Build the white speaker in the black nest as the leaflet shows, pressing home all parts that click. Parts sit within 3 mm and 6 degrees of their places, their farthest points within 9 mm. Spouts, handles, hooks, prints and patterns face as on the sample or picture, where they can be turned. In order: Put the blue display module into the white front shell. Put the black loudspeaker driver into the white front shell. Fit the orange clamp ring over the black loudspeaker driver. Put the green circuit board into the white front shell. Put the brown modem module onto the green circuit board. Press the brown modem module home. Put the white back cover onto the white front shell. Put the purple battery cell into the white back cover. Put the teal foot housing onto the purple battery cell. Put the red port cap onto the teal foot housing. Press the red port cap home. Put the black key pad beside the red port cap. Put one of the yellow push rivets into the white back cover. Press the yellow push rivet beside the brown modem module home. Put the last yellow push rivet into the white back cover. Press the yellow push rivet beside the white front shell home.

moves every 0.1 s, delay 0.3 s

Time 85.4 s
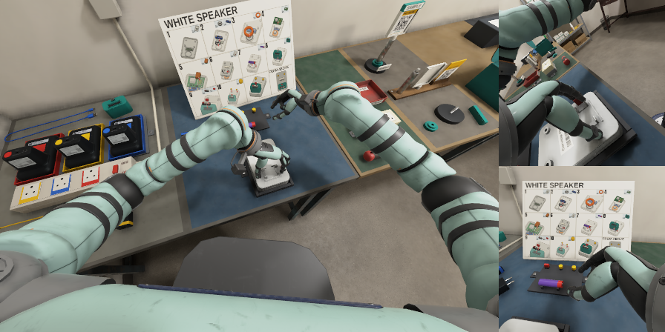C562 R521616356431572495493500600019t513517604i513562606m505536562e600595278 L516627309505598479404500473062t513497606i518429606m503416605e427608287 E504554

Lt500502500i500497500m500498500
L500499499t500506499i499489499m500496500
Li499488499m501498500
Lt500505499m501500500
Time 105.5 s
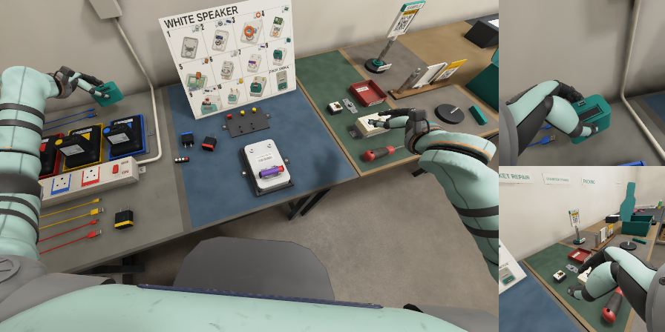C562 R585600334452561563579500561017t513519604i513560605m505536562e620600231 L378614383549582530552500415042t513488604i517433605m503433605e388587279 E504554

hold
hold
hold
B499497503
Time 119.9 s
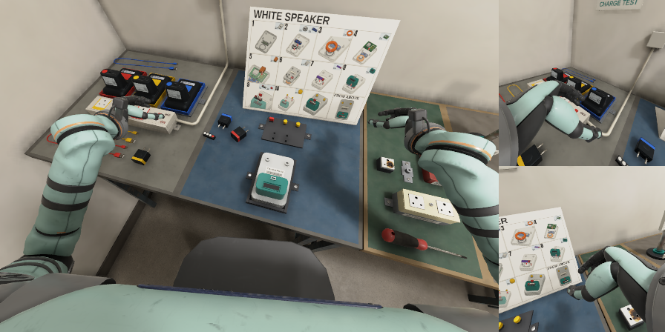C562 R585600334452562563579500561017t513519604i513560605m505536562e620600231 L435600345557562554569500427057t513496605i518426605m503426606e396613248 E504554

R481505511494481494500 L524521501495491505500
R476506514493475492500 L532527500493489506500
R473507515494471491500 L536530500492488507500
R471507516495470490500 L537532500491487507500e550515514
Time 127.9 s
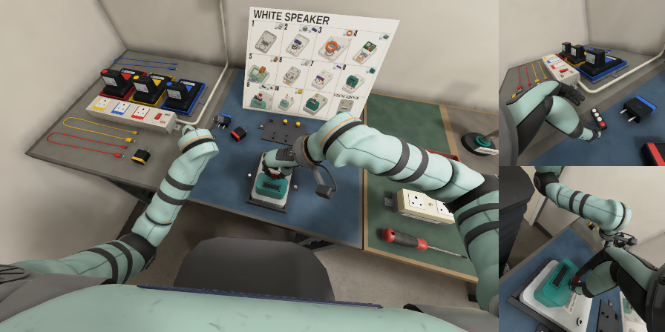C562 R516614301500600500406500534005t513526605i513550606m506537555e606590276 L463630346526582552589500455057t513496605i518426605m503426606e433625257 E504554

R499503499
R499503499
R500502499
hold
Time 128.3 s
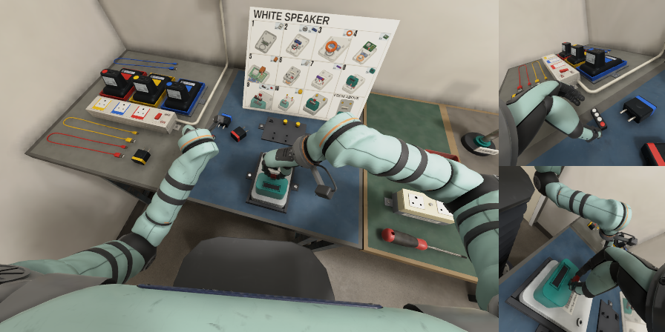C562 R516615301500600500406500534005t513526605i513550606m506537555e606590276 L463630346526582552589500455057t513496605i518426605m503426606e433625257 E504554

hold
Rt502506498i501494498
Rt500502500i500498500
Rt500499500i500501500
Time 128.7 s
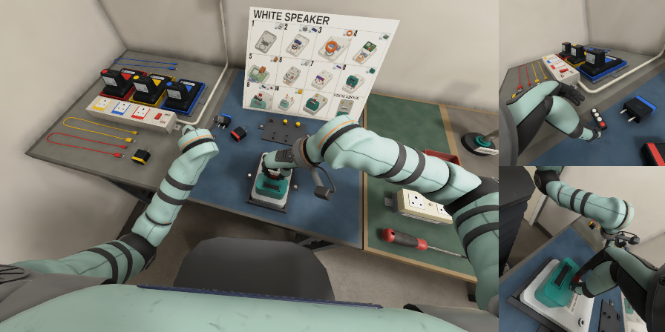C562 R516616301500600500406500534005t513525605i513550606m506537555e606591276 L463630346526582552589500455057t513496605i518426605m503426606e433626257 E504554

Ri500501500
R499499499t500498500i500502500
Rt500498500i500503500
Rt500495500i500507500m500500501
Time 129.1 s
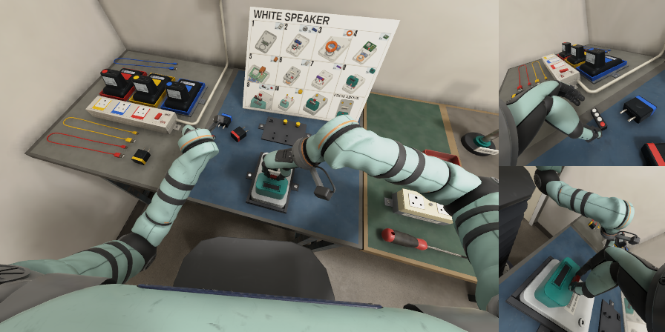C562 R516616301500600500406500534006t513524605i513550606m506537555e606591275 L463630346526582552589500455057t513496605i518426605m503426606e433625257 E504554

Rt500496500m500500504
Rt500499499i500504499
Rm500500503
R500498499t500501500m500501503
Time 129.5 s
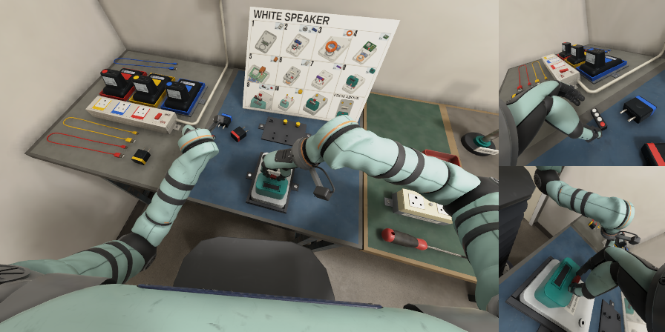C562 R516616301500600500406500534011t513522605i513554606m506537555e606591275 L463630346526582552589500455057t513496605i518426605m503426606e433625257 E504554

R500494499m500500502
R500490499m500500502
R500490499
R501491499m500500502
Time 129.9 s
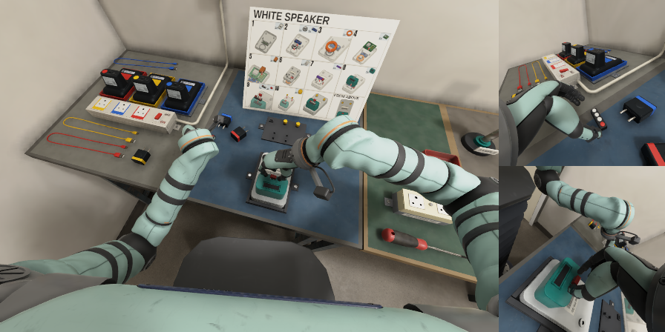C562 R516616301500600500406500534014t513521604i513558605m506537559e606591276 L463630346526582552589500455057t513496605i518426605m503426606e433625257 E504554

R507493497
R512496496
R512499496499499500500
R508501497
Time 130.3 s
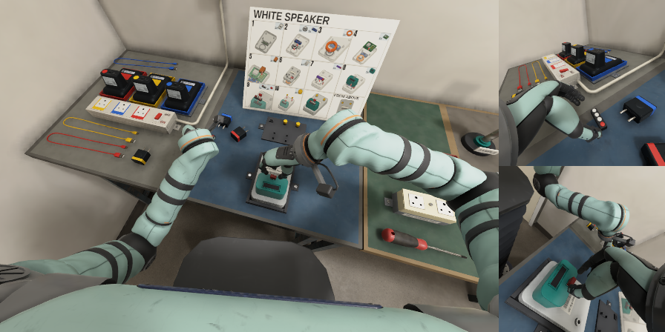C562 R516612301500600500406500534014t513521605i513558605m506537561e606588277 L463630346526582552589500455057t513496605i518426605m503426606e433625257 E504554

R504502498500500500500
R501503499
R499505499
R499506499
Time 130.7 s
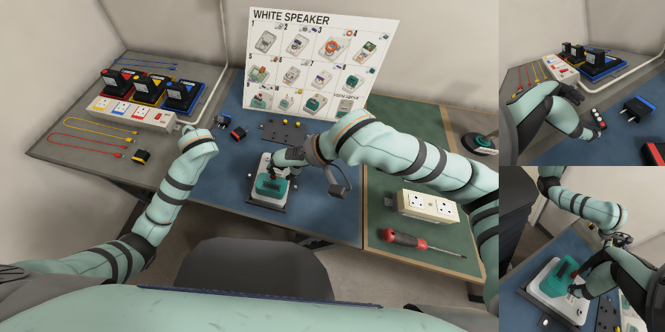C562 R521612300500600499406500533014t513521605i513558605m506537562e610587274 L463630346526582552589500455057t513496605i518426605m503426606e433626257 E504554

R500508499
R500510500i499501501
R501510500
R502510499
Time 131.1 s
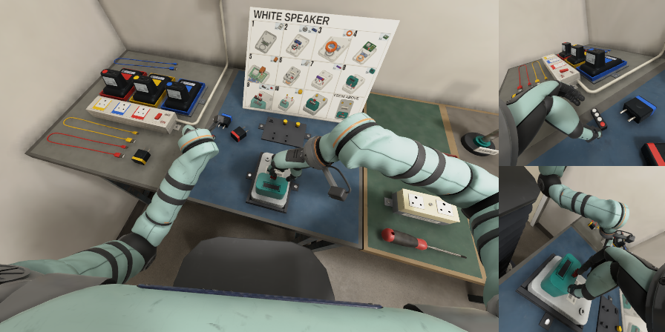C562 R521614300499600500406499533013t513521605i513557604m506537562e611588273 L463630346526582552589500455057t513496605i518426605m503426606e433626257 E504554

Ri500504503
hold
Ri500505503
hold
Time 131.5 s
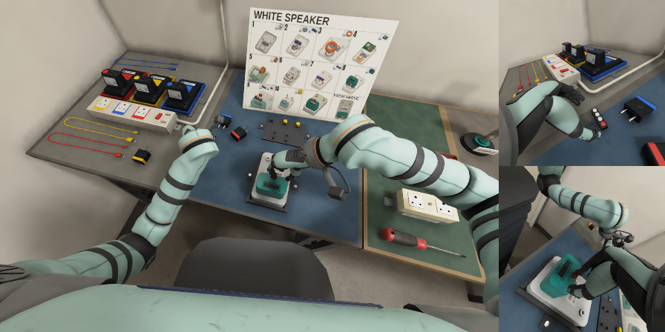C562 R521614301498600500406498533012t513521605i513555604m506537562e611589273 L463630346526582552589500455057t513496605i518426605m503426606e433626258 E504554

Ri500506502
Ri500507501 Lt499501500i499498500m500504499
Lt499506500i498493500m500519492
Ri500507501 Lt500511499i497488499m501531477
Ri500507501 Lt500513499i496488499m502531466
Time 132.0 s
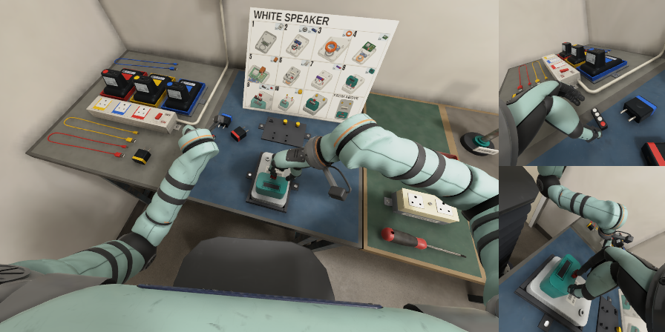C562 R521614301497600500406497533012t513521605i513555606m506537562e611589273 L463630347526582552589500455057t513496605i518426605m503426606e433626258 E504554

Ri500508501 Lm501518467
Lt500505499
Ri499508502
Lm500500497
